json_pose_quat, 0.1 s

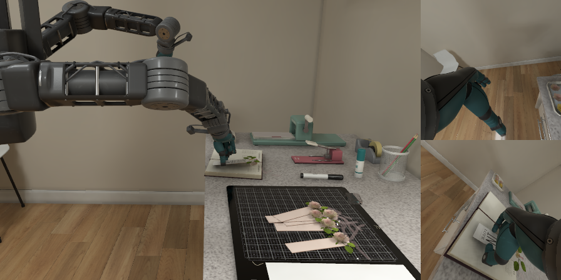R 655 -62 25, 19 -13 -97, 58 82 0, 18, tips 17 23 107, 17 69 108, 6 44 69, -10 41 61. L 576 299 259, 13 -10 -99, 12 -99 12, 96, tips 15 12 123, 21 -106 124, 4 -106 125, -13 -107 122. Camera 103 -1112 458, 41 87 -28, 91 -42 2
{"right": {"position": [0.655, -0.062, 0.025], "rotation": [0.109, 0.302, 0.946, -0.033], "gripper": 0.018, "thumb": [0.017, 0.023, 0.107], "index": [0.017, 0.069, 0.108], "middle": [0.006, 0.044, 0.069], "ring": [-0.010, 0.041, 0.061]}, "left": {"position": [0.576, 0.299, 0.259], "rotation": [0.055, 0.995, 0.062, 0.063], "gripper": 0.096, "thumb": [0.015, 0.012, 0.123], "index": [0.021, -0.106, 0.124], "middle": [0.004, -0.106, 0.125], "ring": [-0.013, -0.107, 0.122]}}

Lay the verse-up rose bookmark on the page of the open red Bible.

{"right": {"position": [0.654, -0.063, 0.020], "rotation": [0.107, 0.302, 0.947, -0.032], "gripper": 0.015, "thumb": [0.017, 0.025, 0.106], "index": [0.017, 0.067, 0.107], "ring": [-0.010, 0.041, 0.062]}}
